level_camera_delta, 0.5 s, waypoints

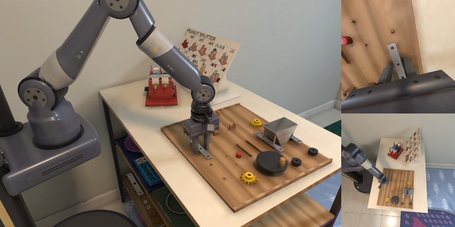R 85 555 698, 1 100 0, -89 1 -46, 33. Base. Camera 1423, -2 51 86, 100 3 0

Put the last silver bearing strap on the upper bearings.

R500493501500500500467 B500499500
